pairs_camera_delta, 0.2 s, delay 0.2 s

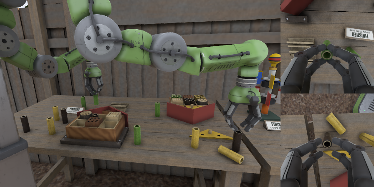R 360 117 623, 2 96 29, -99 -3 16, 22, tips 18 -19 147, 18 19 146, -18 19 146, -18 -19 146. L -270 -10 1021, 3 96 29, -99 -2 16, 1, tips 19 7 146, 18 -10 146, -18 -8 147, -18 6 147. Base. Camera 404, -2 -96 -29

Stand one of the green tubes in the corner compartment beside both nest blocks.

R: position x=+0 y=+0 z=+0 grip=+1 thumb thumb_x=+0 thumb_y=+0 thumb_z=+0 index index_x=+0 index_y=+0 index_z=+0 middle middle_x=+0 middle_y=+0 middle_z=+0 ring ring_x=+0 ring_y=+0 ring_z=+0 | L: position x=+30 y=-41 z=-61 rotation rx=+0.0 ry=+0.0 rz=+0.1 grip=-1 thumb thumb_x=+0 thumb_y=-3 thumb_z=-1 index index_x=+0 index_y=+3 index_z=-2 middle middle_x=+0 middle_y=+5 middle_z=-1 ring ring_x=+0 ring_y=-5 ring_z=-2
